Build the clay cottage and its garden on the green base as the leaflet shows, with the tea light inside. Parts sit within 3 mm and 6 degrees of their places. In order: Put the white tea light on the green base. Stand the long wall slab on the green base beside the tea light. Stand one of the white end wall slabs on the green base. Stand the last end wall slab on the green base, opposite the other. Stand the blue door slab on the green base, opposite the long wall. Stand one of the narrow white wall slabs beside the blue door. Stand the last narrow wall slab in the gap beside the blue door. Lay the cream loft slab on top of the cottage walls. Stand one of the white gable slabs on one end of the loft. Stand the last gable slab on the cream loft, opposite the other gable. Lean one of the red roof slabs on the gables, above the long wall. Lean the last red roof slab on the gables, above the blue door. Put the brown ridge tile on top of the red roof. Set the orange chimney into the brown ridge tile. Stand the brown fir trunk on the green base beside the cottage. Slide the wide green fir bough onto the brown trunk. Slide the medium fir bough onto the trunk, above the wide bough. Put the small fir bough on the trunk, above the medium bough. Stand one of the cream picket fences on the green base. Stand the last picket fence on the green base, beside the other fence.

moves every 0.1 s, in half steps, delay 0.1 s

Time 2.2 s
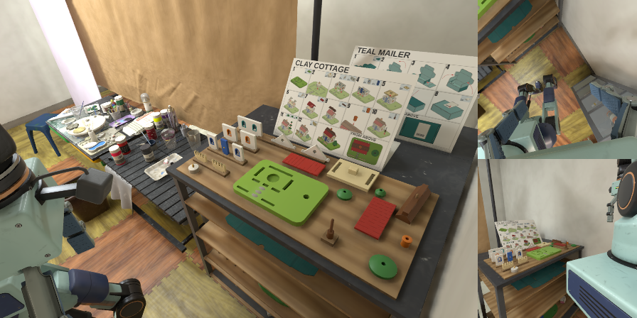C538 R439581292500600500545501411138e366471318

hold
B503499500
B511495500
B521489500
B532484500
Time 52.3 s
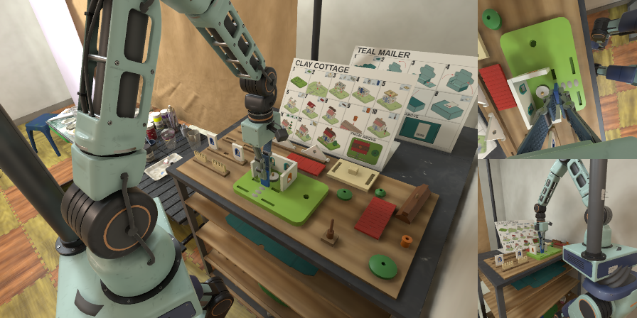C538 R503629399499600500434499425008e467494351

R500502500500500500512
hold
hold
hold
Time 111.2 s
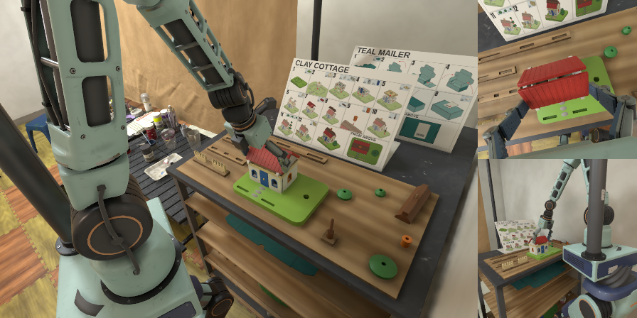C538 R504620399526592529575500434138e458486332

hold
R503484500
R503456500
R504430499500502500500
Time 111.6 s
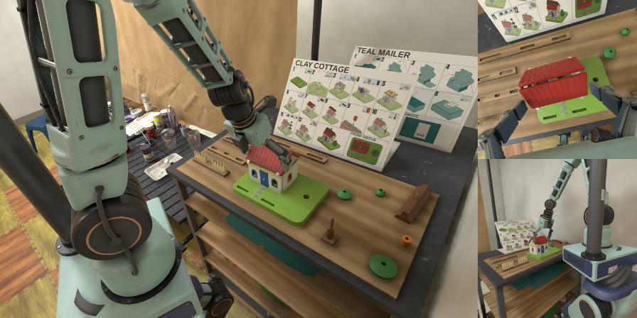C538 R505613399526592529575500434138e455486329

R509414498498502501500
R526424494495500504460
R557448488495500507460
R586474482493502508460
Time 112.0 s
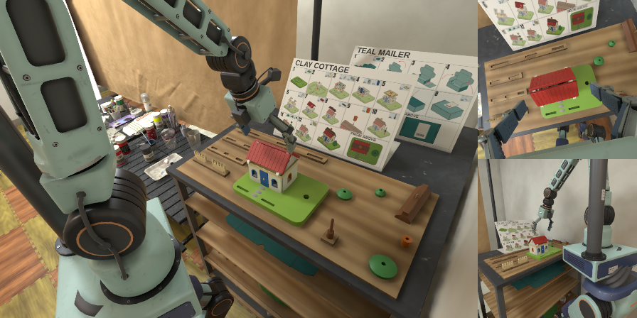C538 R513599398523594527574501433127e447484325

R599496477493502508460
R602510474492502506460
R601520472492504506460
R597522471492504506460
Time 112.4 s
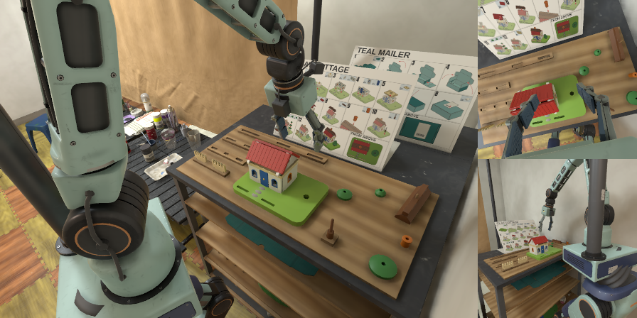C538 R532601393518596521573501432077e465488327

R599522467492504506460
R599522467492504506465
R600522468492504506500e587542499
R597522468492504506500
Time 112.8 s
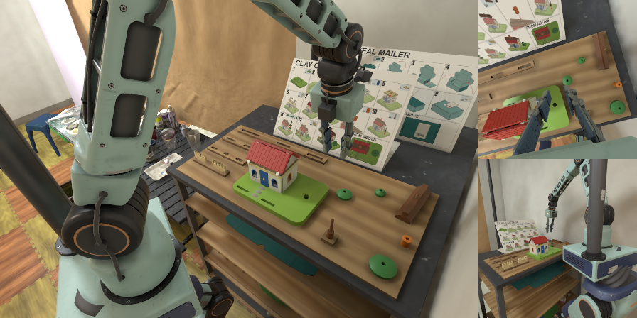C538 R554606386513598515571502430028e484496328

R598524465492504506500
R597524468492502506500
R596522469491502508500
R597526468491504508500
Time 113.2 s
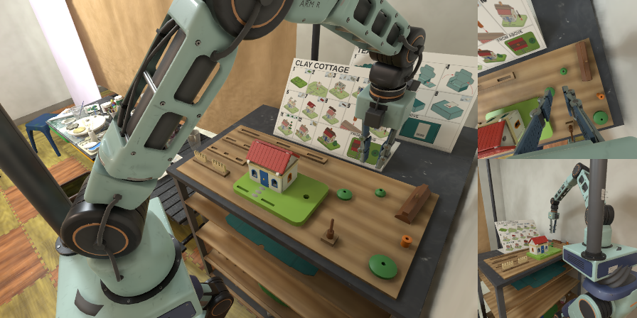C538 R578611378505600508570502428028e502509329

R594530470492504506500
R591540470493502503500
R585554475493502503500
R565562481494502502500
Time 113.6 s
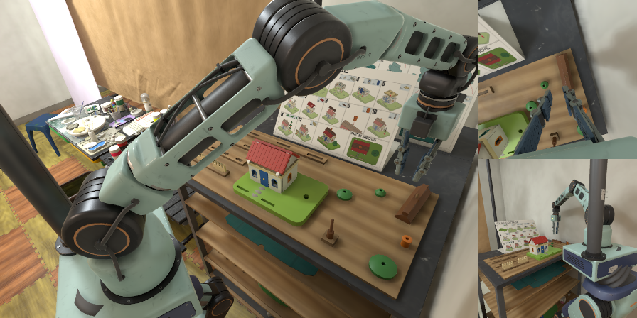C538 R597621372500600502568502427028e517530334

R538566490496502501500
R517548496497502500500
R507522499
hold
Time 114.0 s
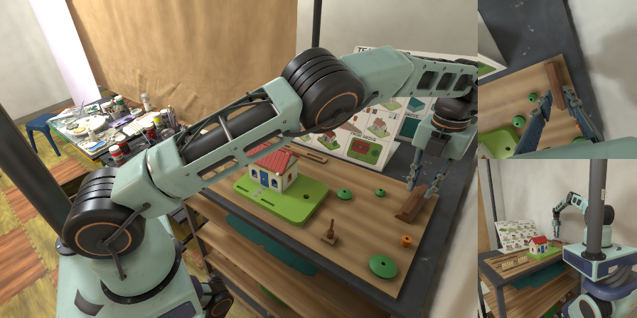C538 R600630371499600500567501426028e522542337

R500498500
hold
hold
R501524502
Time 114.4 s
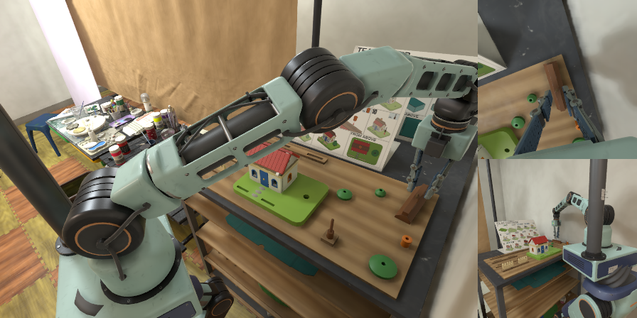C538 R600630371500600500567501426028e522541337

R500546503
R500542503
R501516502500500497500
R500504500
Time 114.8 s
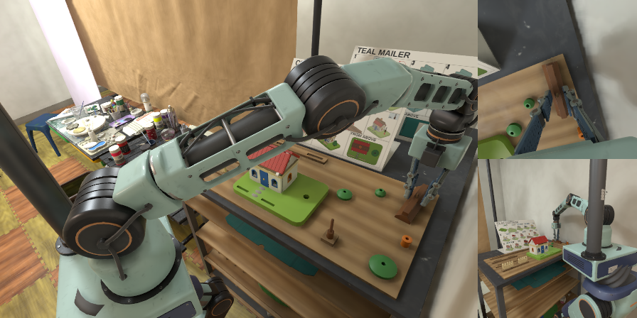C538 R600637372500600500568500426028e523544337

hold
R500502500
hold
R500500500500500500472
hold
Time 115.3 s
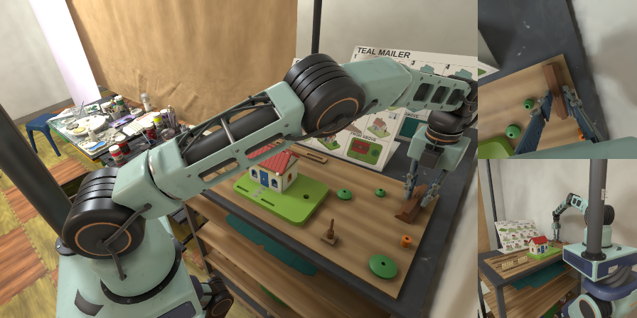C538 R600637372500600500567500426026e523544337

hold
hold
hold
hold
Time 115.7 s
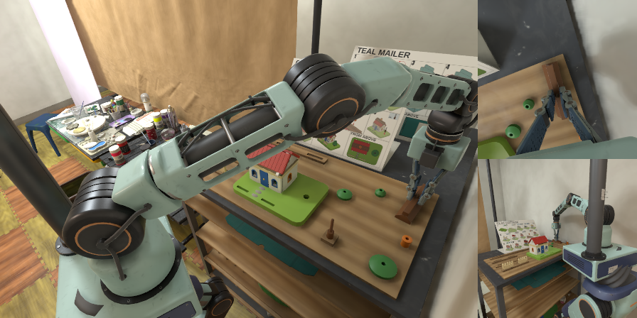C538 R600637372500600500567500426013e523544337

R497484500500504500500
R494456502500510500500
R482430507500518500500
R463418515501526502500
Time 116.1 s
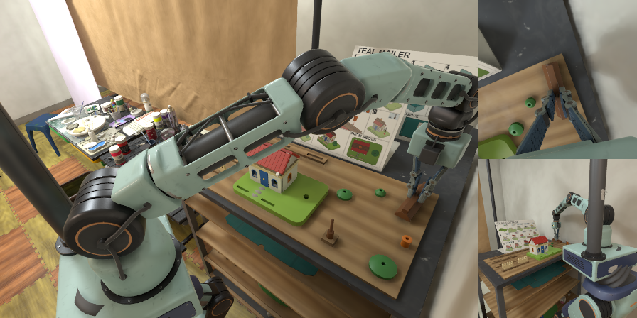C538 R599631372501600500563500423013e520538337

R444420522501532502500
R430428528498536501500
R420440531498536501500
R418452532500536503500
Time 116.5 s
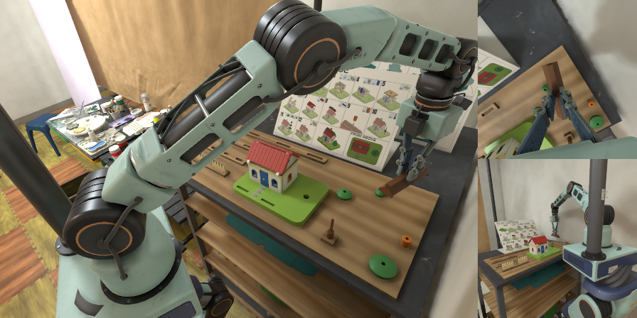C538 R584613378501600500539500408013e509519338

R418460532501536502500
R418466532501536502500
R417470534500536503500e448454503
R418472532500536503500
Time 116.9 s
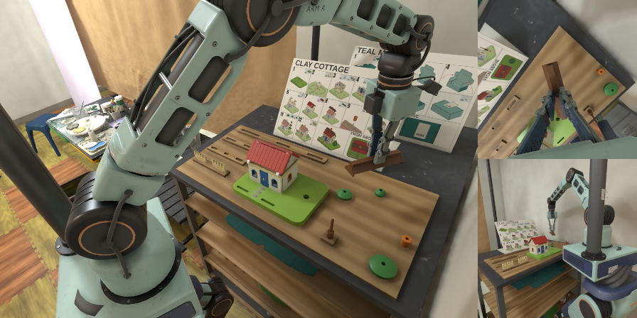C538 R566605385501600501512500401013e496506339

R418472532500536503500
R418470532500536503500
R420472531500536503500
R418472532500536500500
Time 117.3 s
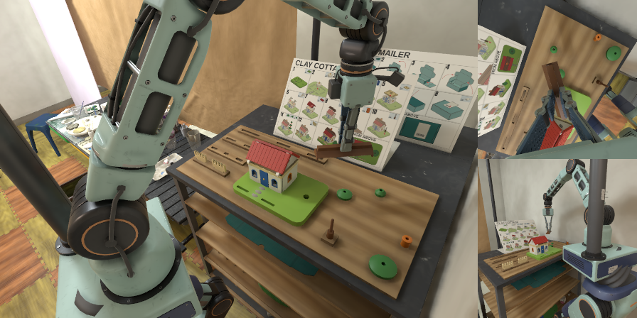C538 R550600391500600500488500401013e484498340

R417470534500536500500
R412468535500536503500
R411470533500536503500
R408474536501536502500
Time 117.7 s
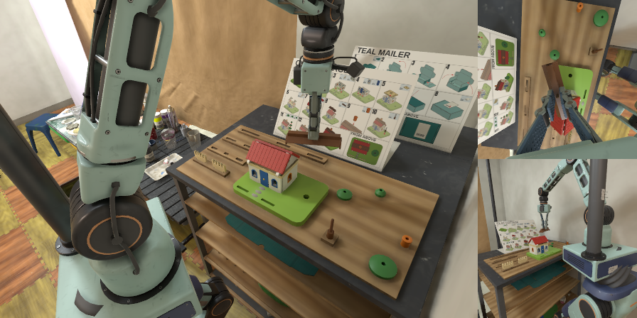C538 R531594398500600500462500408013e471492340

R409486537500534500500
R418506532498530501500
R438528525500526503500
R464544513501520502500
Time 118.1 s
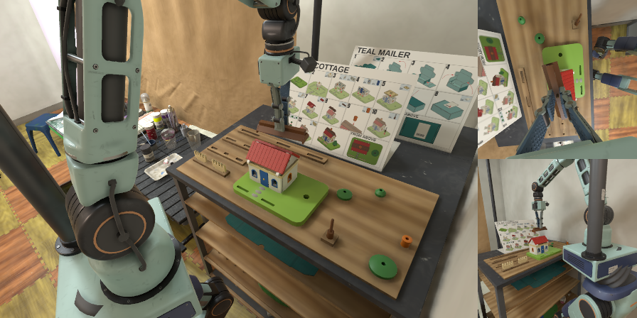C538 R513593405500600499440500420013e463489341

R487540506501512502500
R497522503
hold
hold
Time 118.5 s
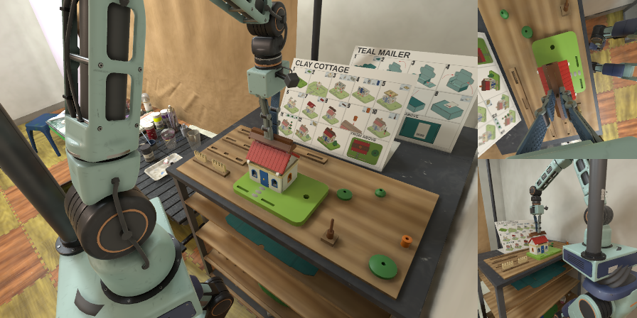C538 R509599406499600500434500425013e464490342

R500498500
hold
hold
R503504497503500503500
R508510494505500506500
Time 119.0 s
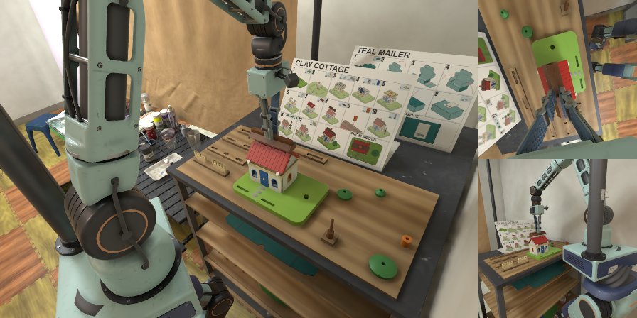C538 R510599406499600501434500425013e465490342

R508512494506500508500
R503510497505500506500
R497508503
R495506504
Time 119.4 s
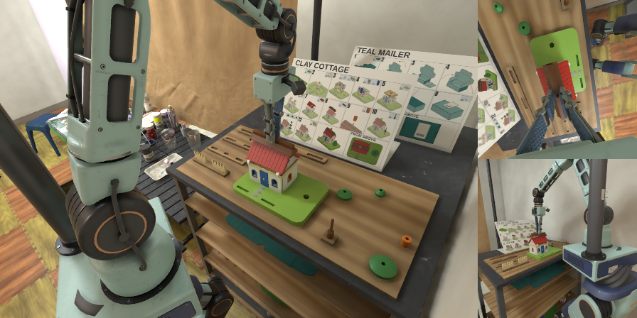C538 R510602406494600504434499425013e467491342

R495506504499500498500
R497506503496500495500
R497508503495500494500
R498510501496500495500
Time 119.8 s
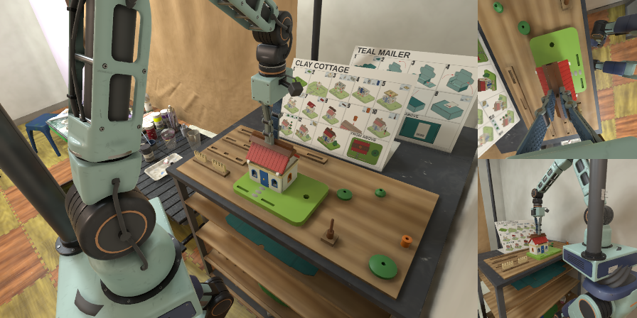C538 R510604406498600501434500425013e466491343

R499512498496500498500
R500510497496500498500
R500506500
hold
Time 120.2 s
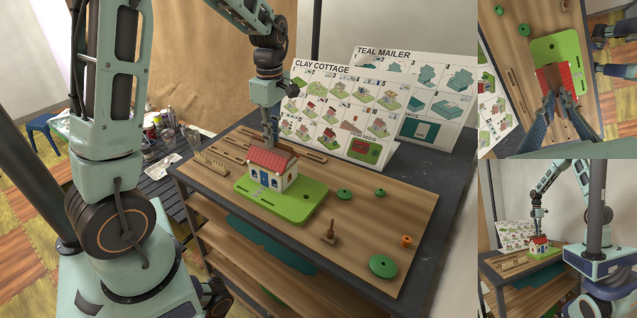C538 R510605406499600499434499425013e466491344

hold
R500502500500500500512
hold
hold
hold
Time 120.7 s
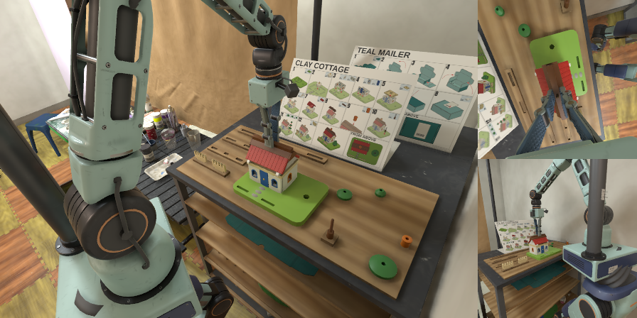C538 R510606406499600499434499425025e467492345

R500496500
R503474497
R509454492500496500512
R528458475500490500500
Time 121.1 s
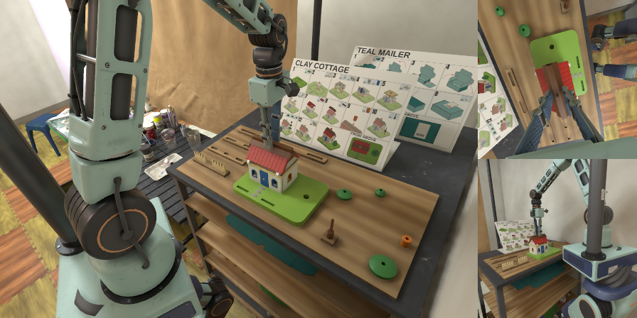C538 R510600405499600499435499424031e465490343

R550478454500486500500
R566502439500484500500
R573518434500480500500
R574526433500478500500
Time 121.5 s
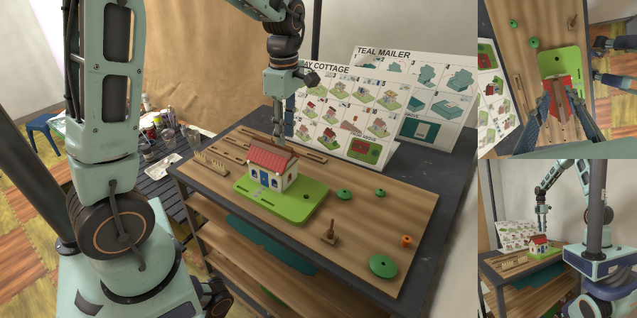C538 R522599395500600499443499418037e468490339

R576526431500478500500
R573524434500478500500
R573526431500478500500
R574526433500478497500
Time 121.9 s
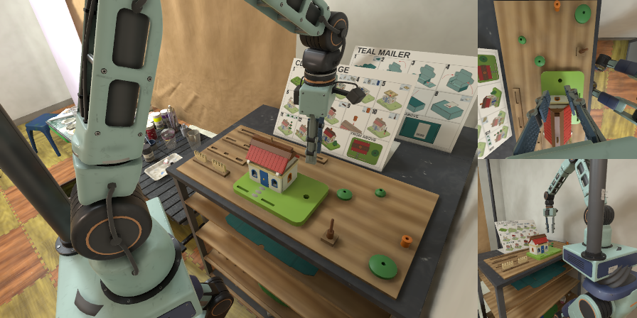C538 R540605379499600500460499408037e477493336

R573526434500478497500
R573526434499476498500e551524477
R573528434500476500500
R573526431500478500500
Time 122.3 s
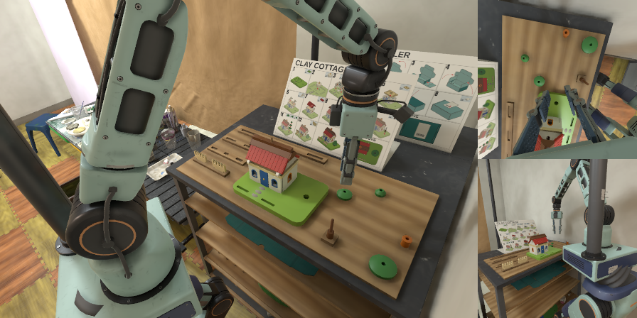C538 R554610366499600500475500403037e488498331

R571526432499478498500
R573532434500478497500
R569538436500480497500
R563550441499480498500
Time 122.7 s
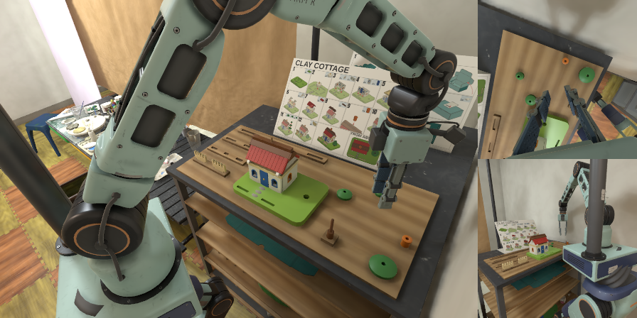C538 R570617352499600501492501400037e499506326

R554562452499482498500
R536566468500486497500
R517558483500490497500
R506534495
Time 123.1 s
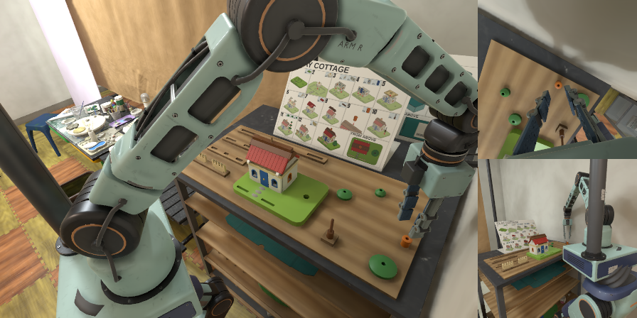C538 R581631342499600501505501400037e508515323

R500512500
R498500501500500500500
hold
hold
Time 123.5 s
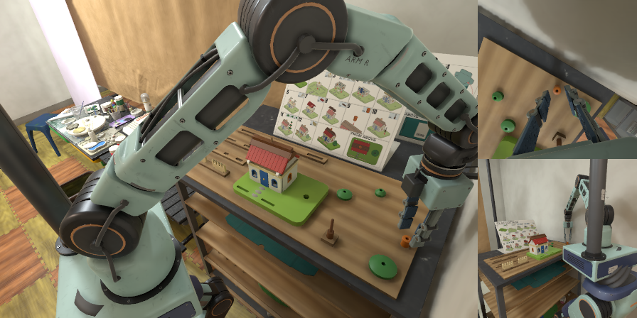C538 R581633342499600501505501400037e509516323

hold
R498512501
R500526503
R500532500
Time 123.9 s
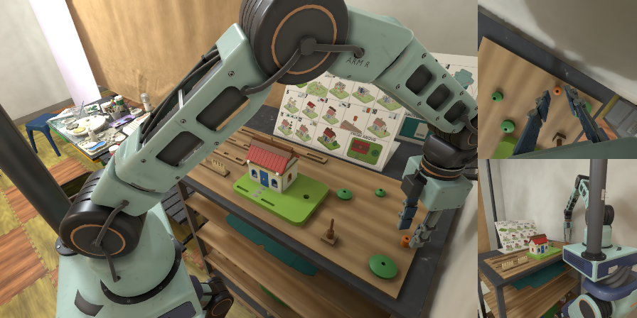C538 R581636342499600500505500400037e510517323

R500530500
R500522500
R500512500
R500506500
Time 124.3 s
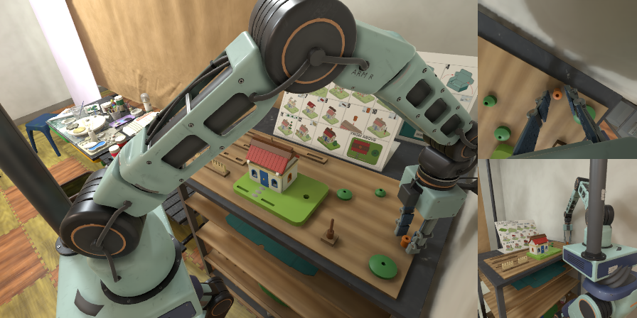C538 R581640342499600500505500400037e512519324

hold
hold
R500500500500500500463
hold
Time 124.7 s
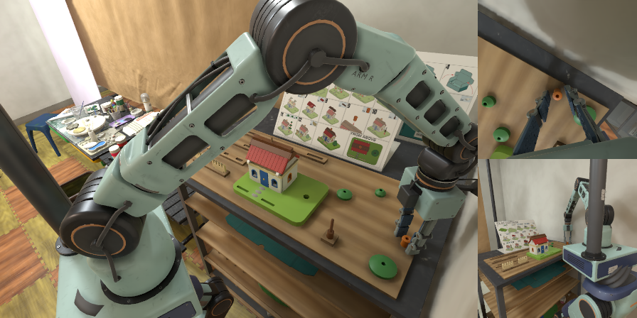C538 R581641342499600500505500400034e512520324

hold
hold
hold
hold
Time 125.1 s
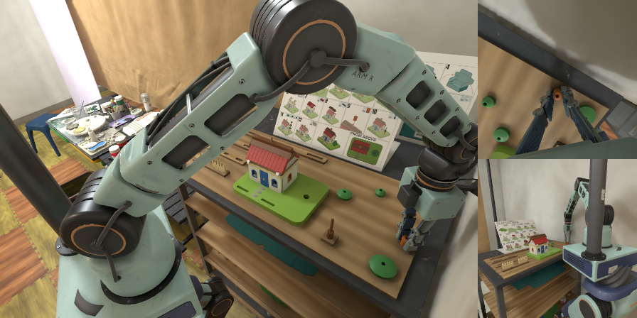C538 R581641342499600500505500400019e512520324

R498496501
R495472504
R489444512
R473426527
